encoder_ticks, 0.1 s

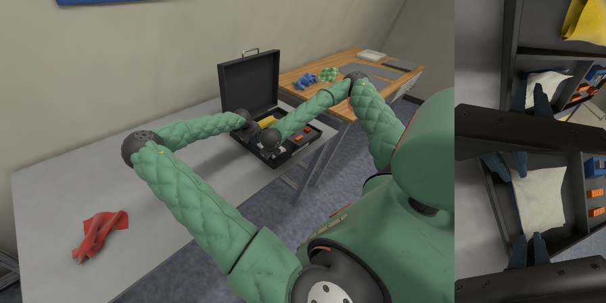R joints 99 50 -113 136 -110 104 -96, 557 -266 54, 17 -49 -85, 0 -87 50, 14. L joints 95 12 -105 97 -69 48 72, 667 -265 54, -18 -49 -85, 0 -87 50, 14. Torso joints 598. Base. Camera 144 409 772, 54 -48 -69, -64 -77 4
3179,2619,760,3600,792,3229,951,14,3130,2181,849,3150,1258,2589,2872,14,598,0,0,2048

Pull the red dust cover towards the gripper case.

3202,2609,770,3603,826,3230,957,14,3146,2193,857,3160,1270,2606,2875,14,596,0,0,2048
